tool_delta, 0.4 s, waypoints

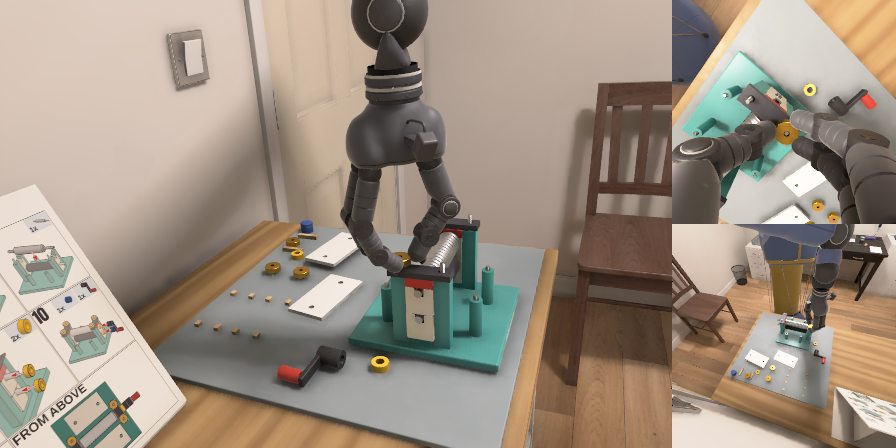R 55 282 584, 1 100 -1, -97 1 -23, 14, tips 0 -19 176, 15 15 178, -15 19 178. Camera 429, -3 38 92, 100 8 0

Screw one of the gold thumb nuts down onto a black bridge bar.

R499500500500500499505t500497500i500503500m500503500
